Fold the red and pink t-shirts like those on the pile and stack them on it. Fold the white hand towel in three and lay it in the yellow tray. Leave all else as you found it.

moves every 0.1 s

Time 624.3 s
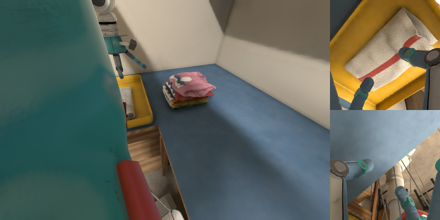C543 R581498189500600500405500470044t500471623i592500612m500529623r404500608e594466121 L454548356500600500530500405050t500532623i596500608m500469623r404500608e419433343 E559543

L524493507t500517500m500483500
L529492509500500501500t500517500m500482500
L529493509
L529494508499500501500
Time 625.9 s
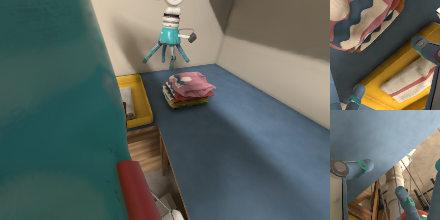C543 R581498189500600500405500470044t500471623i592500612m500529623r404500608e594466121 L502545371491600497531500405087t500550623i596500608m500450623r404500608e438476360 E559543

L531506507499501503500
L530508508499500503500
L528509507499500502500
L524509506500500502500
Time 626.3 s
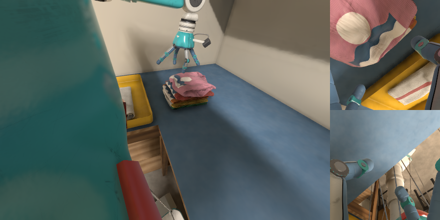C543 R581498189500600500405500470044t500471623i592500612m500529623r404500608e594466121 L515549375487599495530500405087t500550623i596500608m500450623r404500608e453485360 E559543

L520509505500500503500
L516509503499500503500
L512509502499500502500
L507509501500500501500
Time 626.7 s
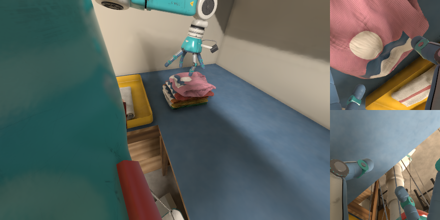C543 R581498189500600500405500470044t500471623i592500612m500529623r404500608e594466121 L522553377482598494531500405087t500550623i596500608m500450623r404500608e464489359 E559543

L504510500
L502511500
L502512500
L502512500
